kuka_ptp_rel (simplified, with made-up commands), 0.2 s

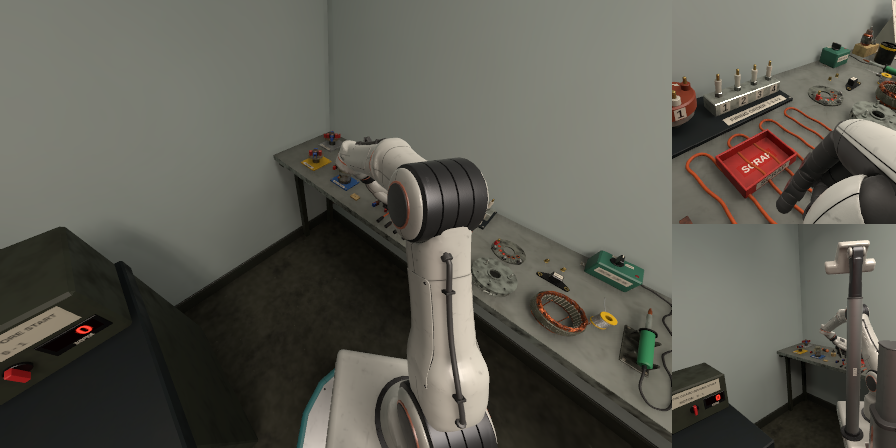R joints -20 31 87 -69 85 125, 715 57 900, 41 -6 -91, -21 -98 -4, 22, tips 21 36 177, 22 97 178, 9 62 106, -14 57 94, -30 56 85. Torso joints 418. Base. Camera 21 169 1484, 67 10 -73, 14 -99 0

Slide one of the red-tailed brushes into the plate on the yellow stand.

PTP_REL {A1 -0.82, A2 2.95, A3 -1.20, A4 -1.25, A5 0.29, A6 2.44}
GRIP(22.4)
